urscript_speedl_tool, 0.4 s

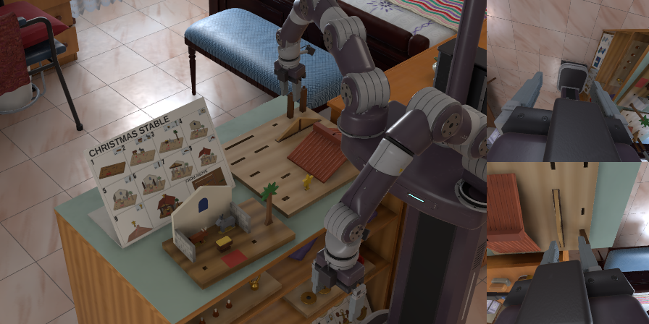R 155 1363 2105, 7 99 8, -74 0 67, 40. L 197 1229 1091, 0 100 0, -66 0 75, 94. Base. Camera 1523, 0 62 79, 100 0 0

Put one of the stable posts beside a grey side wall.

speedl(in_tool([-0.119, 0.086, 0.040, 0.02, -0.02, 0.26]), a=5) # right
rq_move(147) # right
speedl(in_tool([-0.002, 0.000, -0.001, 0.00, 0.00, 0.00]), a=5) # left
rq_move(0) # left
set_base([0.000, 0.000, 0.000])
